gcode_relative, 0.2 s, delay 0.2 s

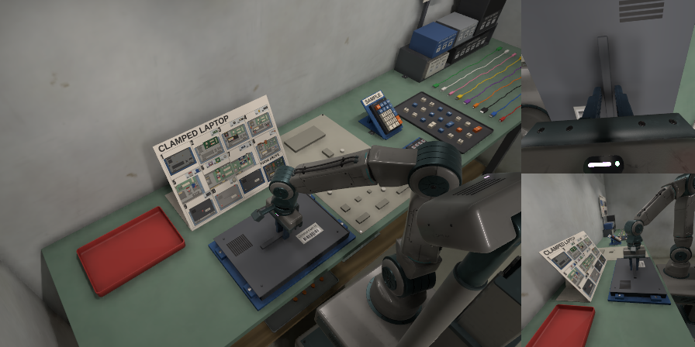R 362 206 56, 0 0 -100, 100 5 0, 21. Base. Camera -131 597 986, 58 -37 -73, -56 -83 -2

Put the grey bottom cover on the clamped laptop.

G91 G1 X-0.1 Y-0.8 Z7.1 A0.0 B0.0 C0.0 S28.4
